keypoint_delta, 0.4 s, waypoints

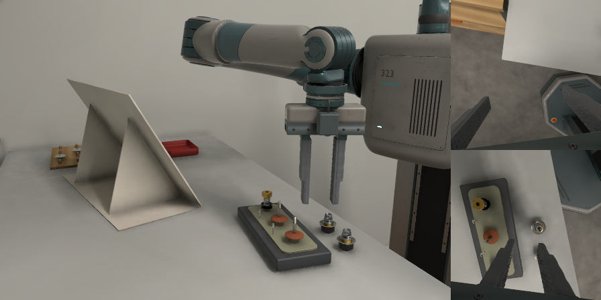R 167 276 700, 0 100 0, 100 0 -5, 41. L 403 164 467, 0 100 0, -62 0 79, 128. Base. Camera 361, 0 26 97, 100 1 0

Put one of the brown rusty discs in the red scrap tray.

R451480444499500500499500500 L500500500 B500500500
